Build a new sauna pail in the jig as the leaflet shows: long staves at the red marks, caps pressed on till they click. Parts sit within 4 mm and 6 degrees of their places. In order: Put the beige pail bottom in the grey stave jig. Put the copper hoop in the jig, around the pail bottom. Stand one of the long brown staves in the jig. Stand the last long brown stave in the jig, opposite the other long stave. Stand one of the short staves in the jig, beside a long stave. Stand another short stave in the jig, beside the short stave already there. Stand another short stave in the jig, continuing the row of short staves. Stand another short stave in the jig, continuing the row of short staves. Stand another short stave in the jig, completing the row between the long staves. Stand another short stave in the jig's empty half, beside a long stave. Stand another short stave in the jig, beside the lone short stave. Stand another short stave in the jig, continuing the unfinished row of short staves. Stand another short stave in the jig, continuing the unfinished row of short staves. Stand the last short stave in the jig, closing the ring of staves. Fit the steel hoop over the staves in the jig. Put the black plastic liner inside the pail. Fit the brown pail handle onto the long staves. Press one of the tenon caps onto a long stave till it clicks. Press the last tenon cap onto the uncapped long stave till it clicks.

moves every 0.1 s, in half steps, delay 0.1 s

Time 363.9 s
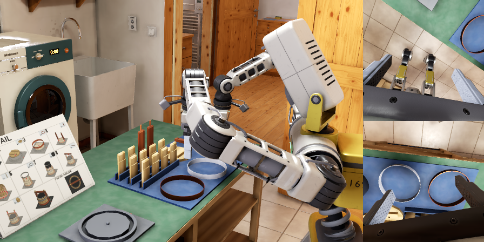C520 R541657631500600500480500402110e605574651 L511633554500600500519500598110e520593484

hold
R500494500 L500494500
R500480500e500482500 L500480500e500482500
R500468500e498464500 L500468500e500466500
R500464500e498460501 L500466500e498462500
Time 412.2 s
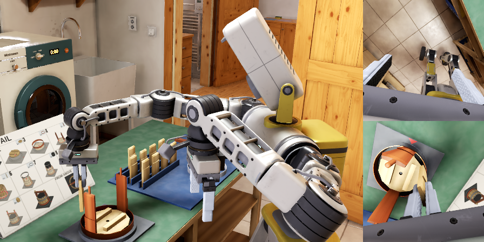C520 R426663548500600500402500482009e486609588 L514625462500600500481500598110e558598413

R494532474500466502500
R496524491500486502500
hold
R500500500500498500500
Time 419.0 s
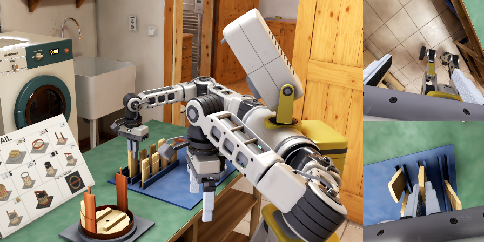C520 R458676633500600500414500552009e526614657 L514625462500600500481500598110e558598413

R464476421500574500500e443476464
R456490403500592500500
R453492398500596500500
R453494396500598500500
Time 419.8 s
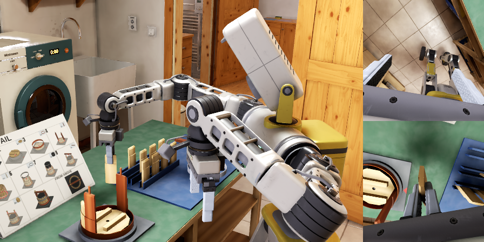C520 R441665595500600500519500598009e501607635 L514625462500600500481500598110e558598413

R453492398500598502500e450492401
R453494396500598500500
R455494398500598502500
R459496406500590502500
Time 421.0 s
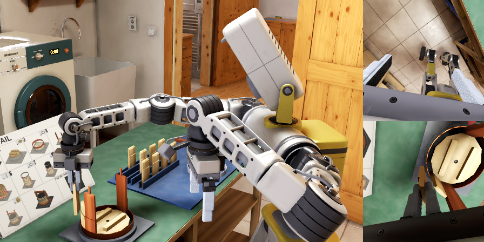C520 R421668553500600500600500498009e486611584 L514625462500600500481500598110e558598413

R530506503
R528512505
R518516502
R509524498
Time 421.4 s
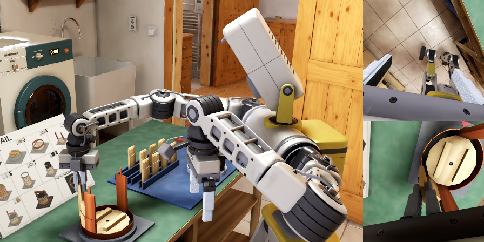C520 R426669553500600500600500497009e486609593 L514625462500600500481500598110e558598413

R502528499
R498520500
R496512501
R498514500
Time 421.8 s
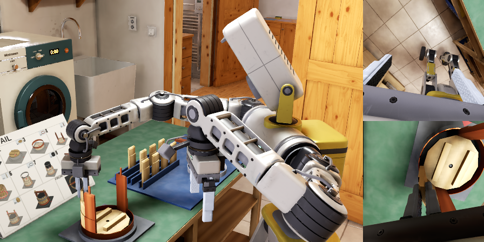C520 R427674553500600500600500497009e486611594 L514625462500600500481500598110e558598413

R500522500
R500526500
R500526500
R502522499
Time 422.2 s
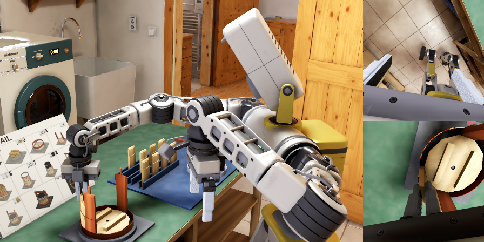C520 R426679553500600500600500497009e486614593 L514625462500600500481500598110e558598413

R500516500
hold
R500502500
hold
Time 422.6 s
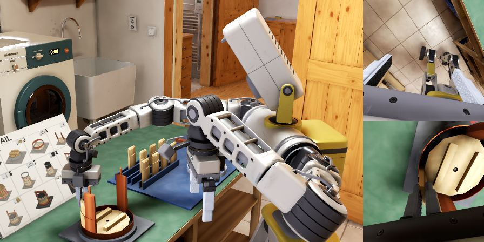C520 R426682553500600500600500498009e486615593 L514625462500600500481500598110e558598413

hold
R500500500500500500517
hold
hold
hold
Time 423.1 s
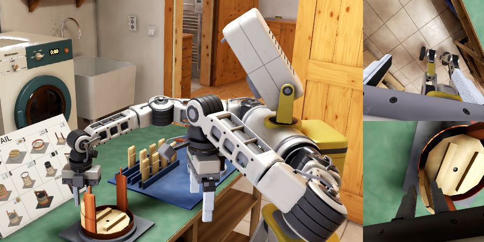C520 R427682553500600500600500497026e486615593 L514625462500600500481500598110e558598413

R500496500
R500476500
R501454502
R510436517500504500500
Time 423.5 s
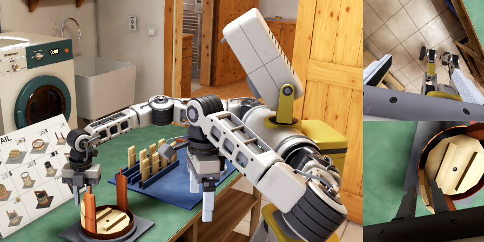C520 R427681553500600500600500497026e486614593 L514625462500600500481500598110e558598413

R522432536500508500503
R542456572500514500500
R560488601500520500500
R569506615500524498500e548482631
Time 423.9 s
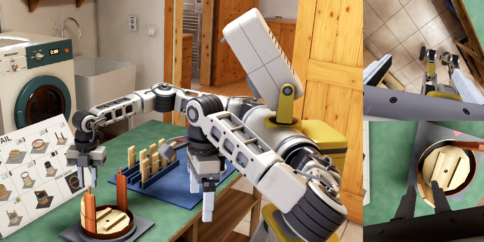C520 R432668561499600500600501492029e488606606 L514625462500600500481500598110e558598413

R572508618500524498500
R572508618499524498500
R572508618499526498504
R572510620500526498500
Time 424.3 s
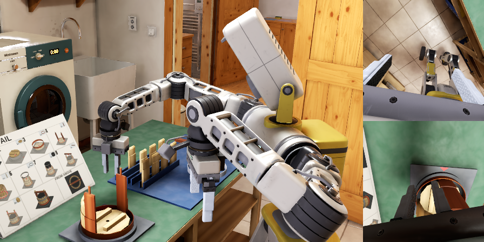C520 R447669587499600500597501474029e501604634 L514625462500600500481500598110e559598413

R572510620502524499500
R571508616500524498500
R566508609500522498500
R551508585500518498500
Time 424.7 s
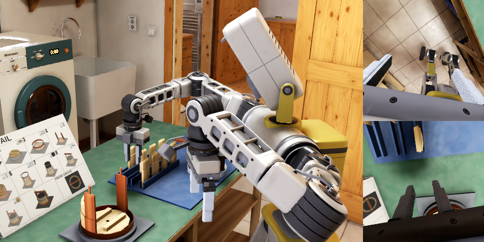C520 R462670612499600500590501456033e521609654 L514625462500600500481500598110e559598413

R535506558500512498500
R517502531
R505500512502502500500
hold
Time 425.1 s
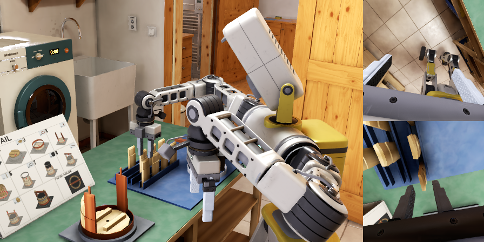C520 R470671625500600500586500448033e533613660 L514625462500600500481500598110e559598413

hold
R498522500
R498544500
R500552500
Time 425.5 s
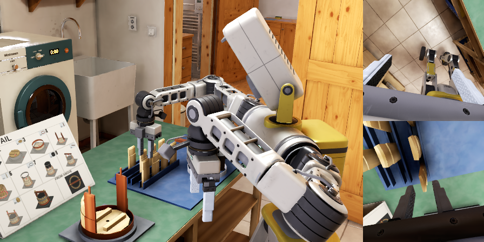C520 R470672625499600500585501448033e533614660 L514625462500600500481500598110e559598413

R500548500
R500530500
R500510500500500500467
hold
